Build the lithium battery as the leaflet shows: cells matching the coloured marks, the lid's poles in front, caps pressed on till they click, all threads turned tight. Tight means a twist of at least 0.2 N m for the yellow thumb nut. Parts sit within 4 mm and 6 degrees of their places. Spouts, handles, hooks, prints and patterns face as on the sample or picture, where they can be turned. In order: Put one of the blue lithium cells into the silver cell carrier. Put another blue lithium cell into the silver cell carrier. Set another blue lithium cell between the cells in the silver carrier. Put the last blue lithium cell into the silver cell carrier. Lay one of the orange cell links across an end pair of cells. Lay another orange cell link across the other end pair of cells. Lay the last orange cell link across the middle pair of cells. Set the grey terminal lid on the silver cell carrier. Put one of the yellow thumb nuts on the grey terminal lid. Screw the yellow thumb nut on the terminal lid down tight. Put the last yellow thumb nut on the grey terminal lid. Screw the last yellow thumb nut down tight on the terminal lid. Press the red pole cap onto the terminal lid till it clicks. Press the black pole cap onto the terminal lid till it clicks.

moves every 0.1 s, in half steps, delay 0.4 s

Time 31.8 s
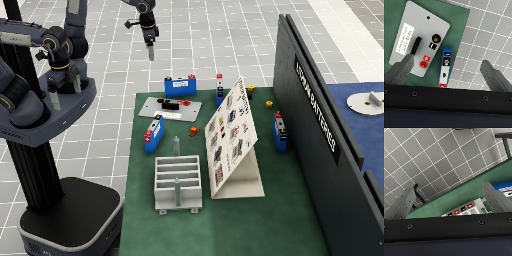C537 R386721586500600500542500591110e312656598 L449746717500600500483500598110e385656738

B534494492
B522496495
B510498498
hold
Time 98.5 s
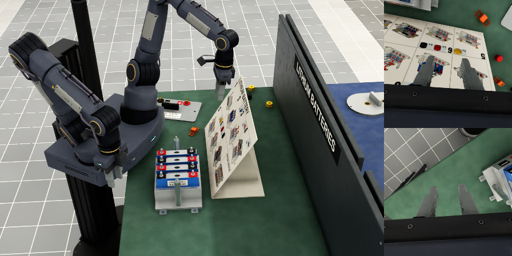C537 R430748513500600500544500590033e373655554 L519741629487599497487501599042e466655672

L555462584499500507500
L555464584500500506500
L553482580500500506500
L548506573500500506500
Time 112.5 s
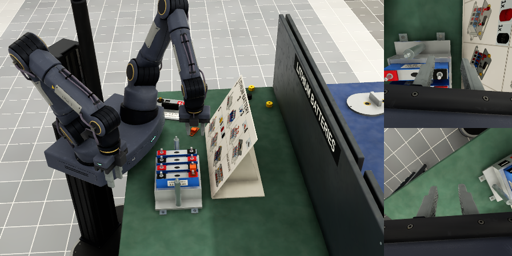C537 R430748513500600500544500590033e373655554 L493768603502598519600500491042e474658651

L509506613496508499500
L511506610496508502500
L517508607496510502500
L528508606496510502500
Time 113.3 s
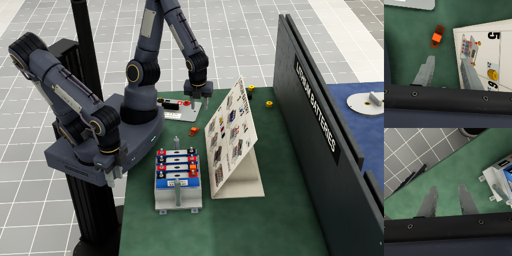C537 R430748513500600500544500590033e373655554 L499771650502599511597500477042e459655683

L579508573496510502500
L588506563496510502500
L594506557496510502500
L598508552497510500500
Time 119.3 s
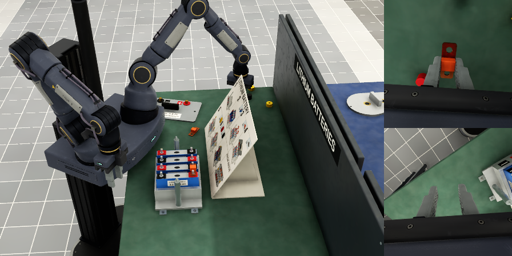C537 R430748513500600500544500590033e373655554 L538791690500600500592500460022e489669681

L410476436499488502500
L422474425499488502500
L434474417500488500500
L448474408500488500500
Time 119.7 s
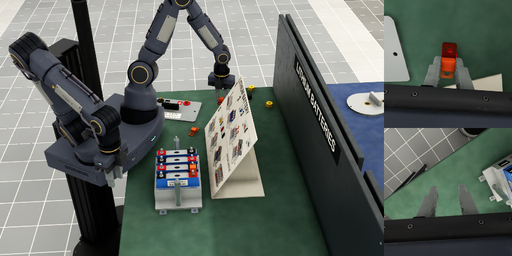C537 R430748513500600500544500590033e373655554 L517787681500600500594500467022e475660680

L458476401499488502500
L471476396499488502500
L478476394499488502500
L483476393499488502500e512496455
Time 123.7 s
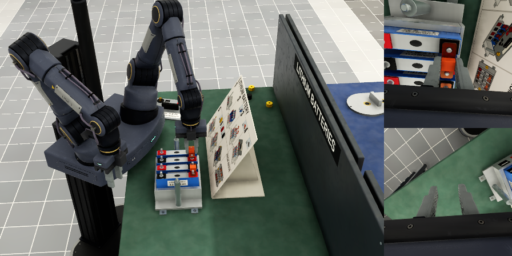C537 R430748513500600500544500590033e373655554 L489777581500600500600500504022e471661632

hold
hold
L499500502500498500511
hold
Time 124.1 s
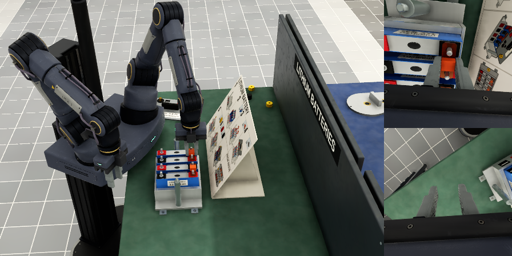C537 R430748513500600500544500590033e373655554 L489779581499600500600501504022e472662631

hold
hold
hold
hold
L497494503
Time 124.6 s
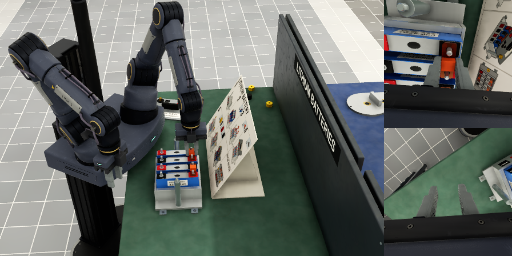C537 R430748513500600500544500590033e373655554 L489779581499600500600501505033e471662631

L497484503
L499466504498502499500
L500446506498504499500
L501440517500514500500
L505446534500526500500
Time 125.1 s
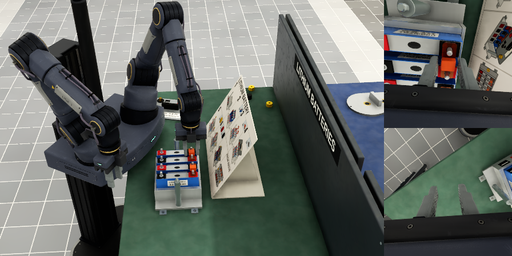C537 R430748513500600500544500590033e373655554 L488777581499600500600501505033e471662632

L508460552500540500500e493482560
L509474563500552500500
L506486563500552500500
L506490555500544500500
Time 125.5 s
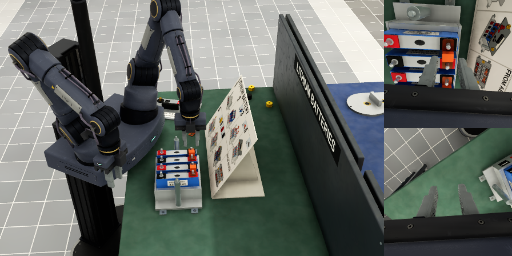C537 R430748513500600500544500590033e373655554 L489766584500600500600500494033e469658642

L505492541501532498500
L503494527501522498500
L501496514500512500500
L499498507
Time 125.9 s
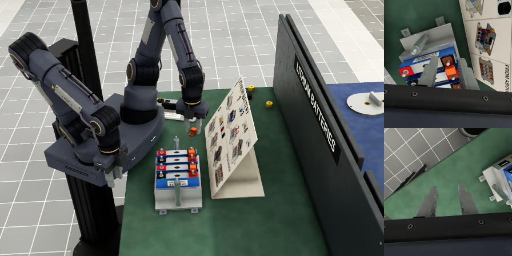C537 R430748513500600500544500590033e373654554 L491762597500600499591500460033e469655655

hold
hold
hold
B498496500
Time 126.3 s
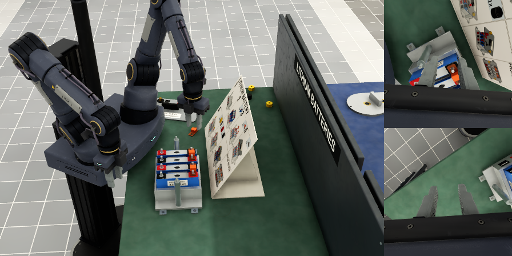C537 R430748513500600500544500590033e373654554 L492761600500600499586500450033e468655658

B493486500
B487475500
B485472500
B490480499
hold
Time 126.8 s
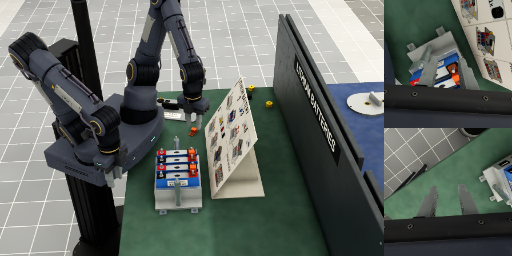C537 R429748512499600500544500590033e371654553 L490762600500600499587500450033e466655657

hold
hold
hold
hold
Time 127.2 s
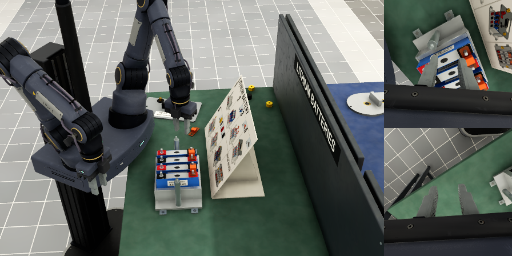C537 R419748505500600500544500590033e363654547 L480761593500600500586499450033e458655651

hold
hold
hold
L500504513500500500510
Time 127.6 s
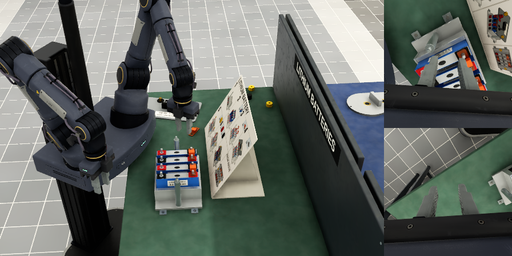C537 R420748506500600500544500590033e363654548 L482761594500600500587500450033e459655652

L502510525
L505520549
L511528570
L512536587
L513542598
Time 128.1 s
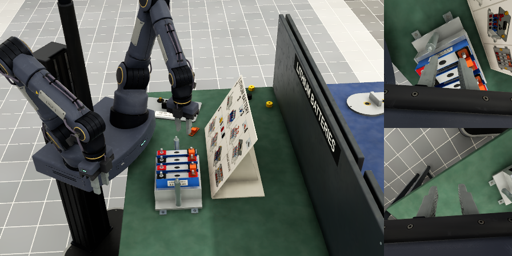C537 R420748506500600500544500590033e363654548 L482762595500600500587500450033e459655653

L514544604
L515542602
L515544602
L513542598
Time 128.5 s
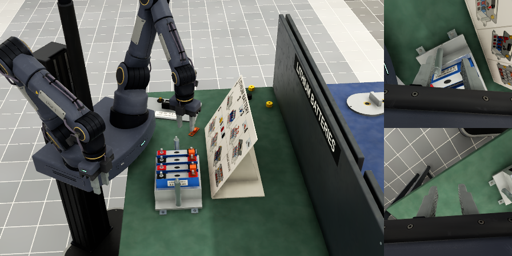C537 R420748506500600500544500590033e363654548 L484769610500600499587500450043e458655661

L513542598
L513542593
L511546573
L507548551
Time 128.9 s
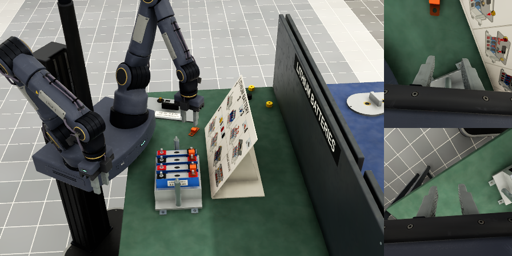C537 R420748506500600500544500590033e363654548 L488779632500600499587500450043e459656667

L503538524
L499526510
L499512502
hold
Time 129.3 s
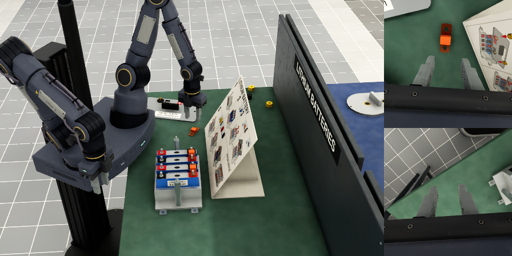C537 R420748506500600500544500590033e363654548 L490788649500600499587500450043e466659668

hold
hold
hold
hold
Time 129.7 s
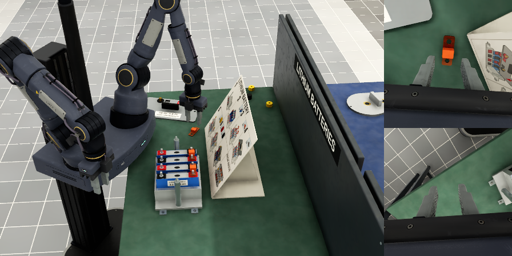C537 R420748506500600500544500590033e363654548 L491793652500600500587500450043e470661666

hold
L498500499
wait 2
L499498502
L499500502
L499508502
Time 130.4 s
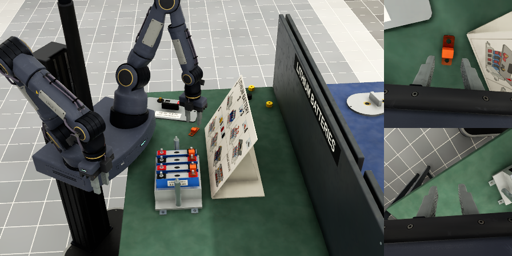C537 R420748506500600500544500590033e363654548 L491793651500600500587500450043e470661665

L499516502
L499526502
L499534502
L496538502
L499532502
L499524502
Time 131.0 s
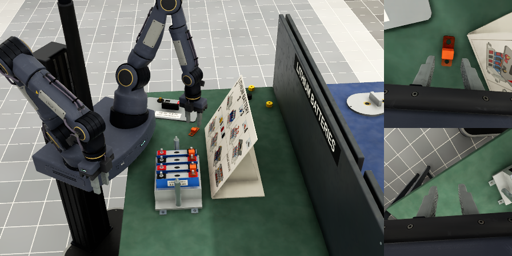C537 R420748506500600500544500590033e363654548 L491796651500600500587500450043e474663663

L499518502
hold
hold
hold
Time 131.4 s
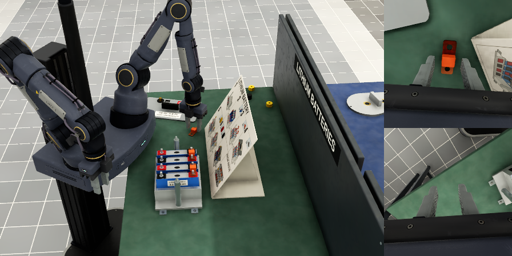C537 R420748506500600500544500590033e363654548 L491803651500600500587500450043e482668658

L497500500500502500460
L497500500500500500460
L499498502500500500460
L499498502
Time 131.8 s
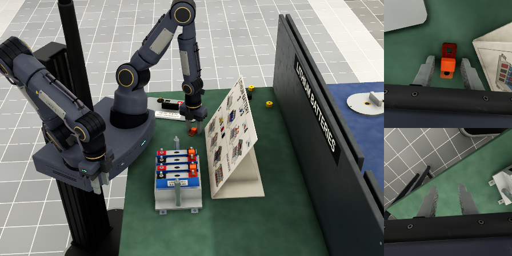C537 R420748506500600500544500590033e363654548 L491805651500600500587500450043e484669657

L500500500500500500470
hold
L499500502
hold
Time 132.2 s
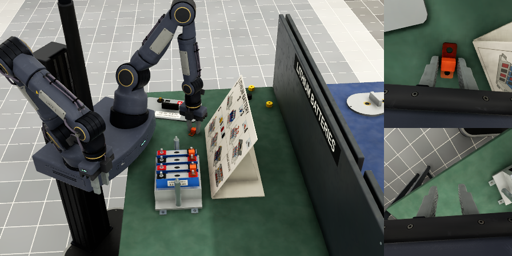C537 R420748506500600500544500590033e363654548 L491805652500600500586500450022e484669657

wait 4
L497488500
L497474500
L499452502
L499430502
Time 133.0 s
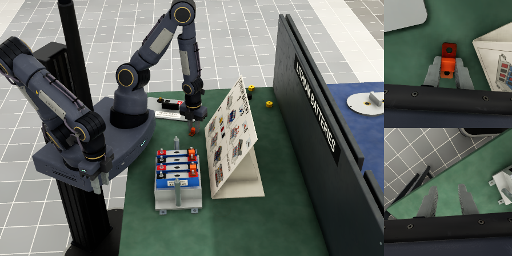C537 R420748506500600500544500590033e363654548 L491805652500600500586500450021e484669657

L498408499
L495400493
L490400478500496500500
L484408460500492500500
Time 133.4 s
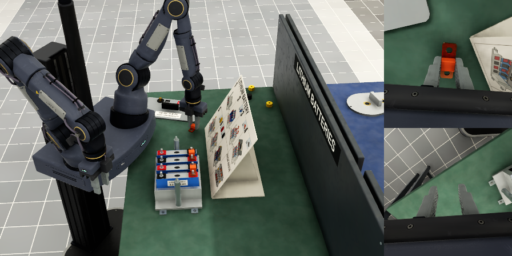C537 R420748506500600500544500590033e363654548 L491795652500600500586500450021e472662664

L477426438500488500500
L470446419500484500500
L466470408499480502500
L463486402499480502500
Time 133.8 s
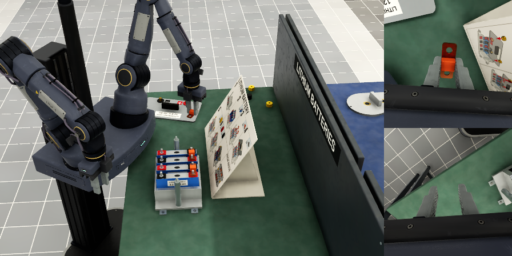C537 R420748506500600500544500590033e363654547 L489775647500600500588500452021e450655677

L464492401499480502500
L464494401500480500500
L462494399499480502500e529496430
L461494398497480500500
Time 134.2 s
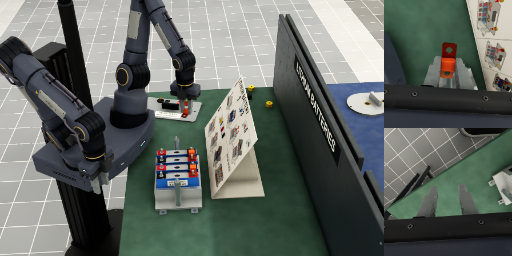C537 R420748506500600500544500590033e363654548 L482767628500600500593500464021e449655675

L462494399497480500500
L463494402500480500500
L463494402500480500500
L461494401499480502500
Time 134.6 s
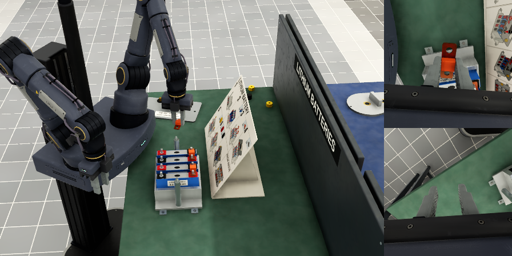C537 R420748506500600500544500590033e363654548 L474766607500600500598500478021e456654661

L466494408497482500500
L469498416498484499500
L475512437500488500500
L481524457499492502500
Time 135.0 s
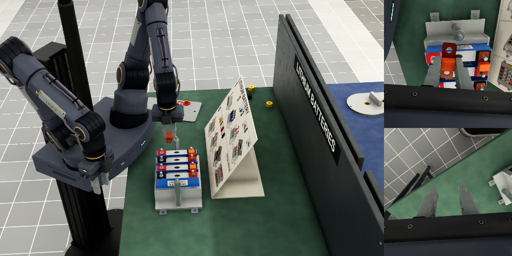C537 R420748506500600500544500590033e363654548 L467764585500600501600500493021e458655644

L490526478497494500500
L497520495
L499512502
hold
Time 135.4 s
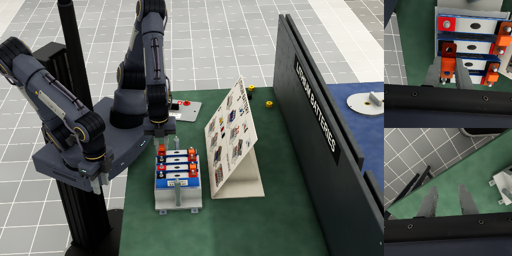C537 R420748506500600500544500590033e363654548 L461767570500600501600500503021e457658630

hold
hold
hold
hold
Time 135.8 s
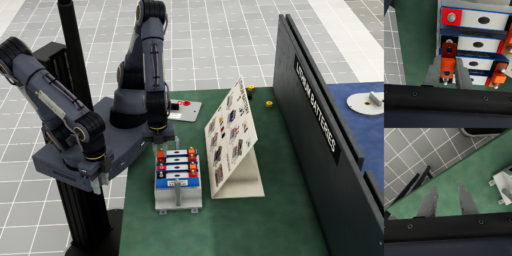C537 R420748506500600500544500590033e363654548 L461770569500600500600500504021e457659628

L499498504
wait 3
L500506503
L500514503
L500518503
L500516503
L499516502
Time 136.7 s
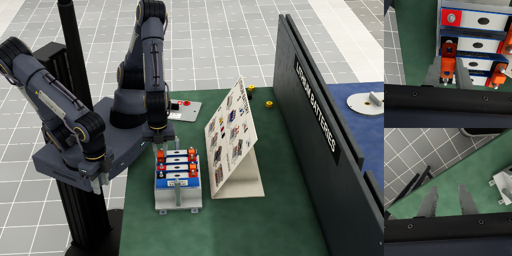C537 R420748506500600500544500590033e363654548 L461770569500600500600500504021e457659628

L497516503
L499514504
L500512503
L499512502
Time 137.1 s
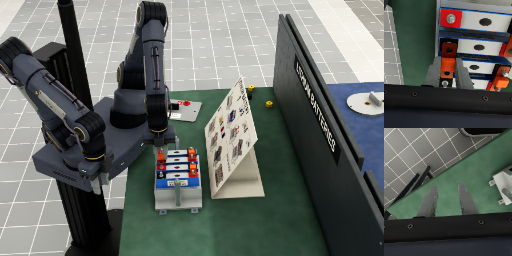C537 R420748506500600500544500590033e363654548 L461774569500600500600500504021e458660625

L497512503
hold
hold
hold
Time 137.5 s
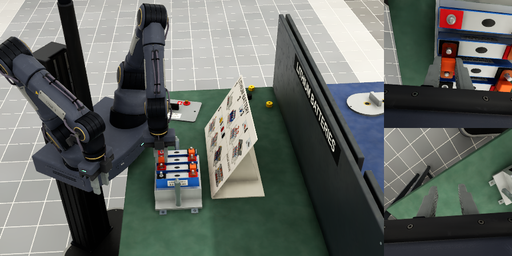C537 R420748506500600500544500590033e363654548 L461777569500600500600500504021e459661623

L500500503500500500511
hold
hold
hold
L499496502
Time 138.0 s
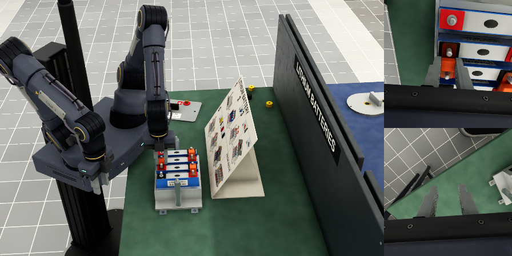C537 R420748506500600500544500590033e363654548 L461778569500600500600500504021e459662622

L499486502
L499472504500498500500
L502452507500494500500
L508438512500488500504
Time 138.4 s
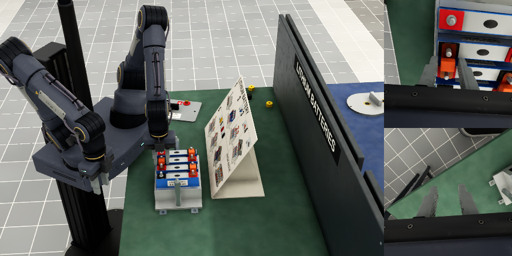C537 R420748506500600500544500590033e363654548 L461778570500600500600500504032e459662622

L522450524500474500500
L535472536500458500500
L548492549500442500500
L557504559500432500500
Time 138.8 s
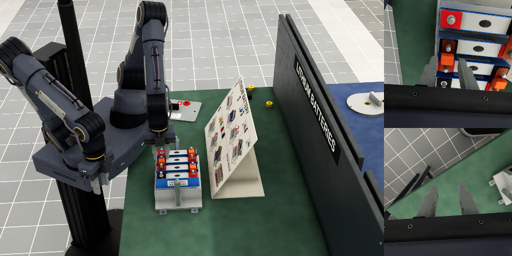C537 R420748506500600500544500590033e363654548 L462769571500600500600500508032e457658629

L562510563500428500500
L562510563500426500500
L560508562501426498500
L556508564501426498500
